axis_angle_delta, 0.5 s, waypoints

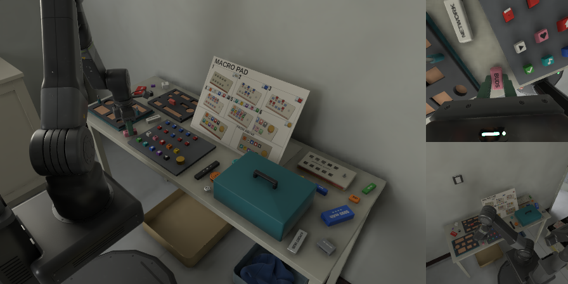R 391 268 23, 0 0 -100, -36 -93 0, 25. Base. Camera -116 -669 759, 57 54 -62, 68 -73 -1

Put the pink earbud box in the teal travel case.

position: 0.4 0.3 2.5; rotation: 0.21 -0.14 -0.97 0.8; gripper: 0.0
base: 0.0 0.0 0.0
